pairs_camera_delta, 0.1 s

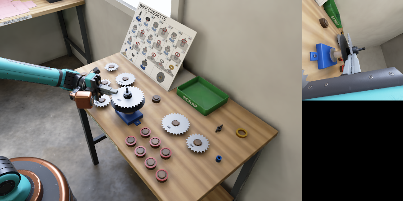R -149 -32 1025, 93 26 -28, 0 -73 -68, 1. Base. Camera 789, 0 -73 -69

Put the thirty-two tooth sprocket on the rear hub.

position x=+0 y=+0 z=+0 grip=+12 | base forward=+0 left=+0 turn_left=+0.0
